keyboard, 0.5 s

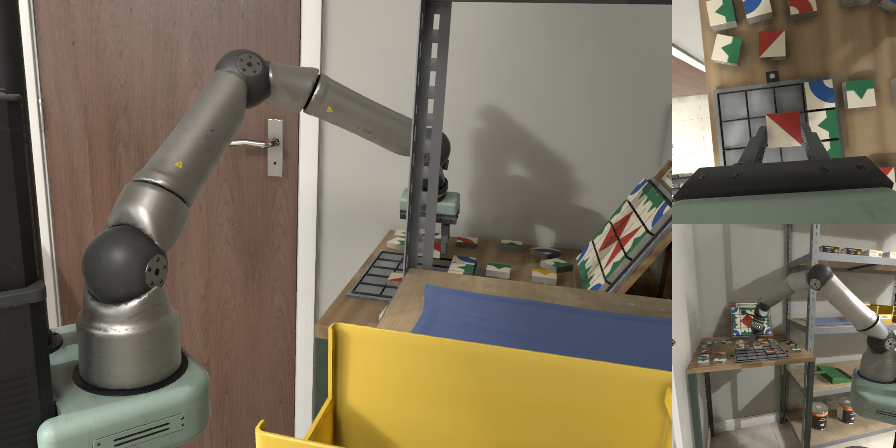R 205 388 1269, 12 94 33, 95 -1 -31, 47. Base. Camera 443, 1 27 96, 100 -3 0

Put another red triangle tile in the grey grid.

> a45 f11 s39 q2 x10
